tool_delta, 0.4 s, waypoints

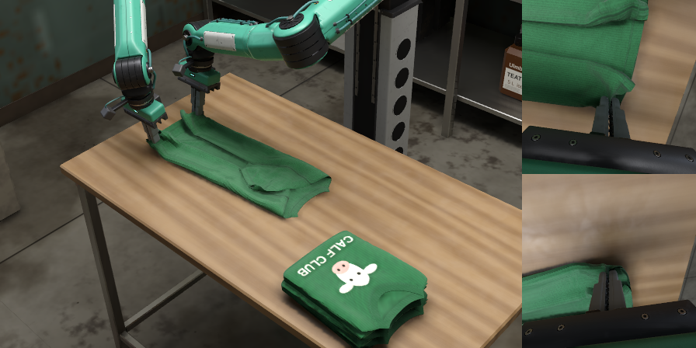R -326 1133 1644, 10 98 15, -74 -3 67, 2. L -222 1132 1761, -13 98 -11, -74 -2 67, 3. Base. Camera 1177, -3 61 79, 100 5 0

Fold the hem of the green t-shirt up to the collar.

R492471456492500501498 L508471457492499499498 B500500500
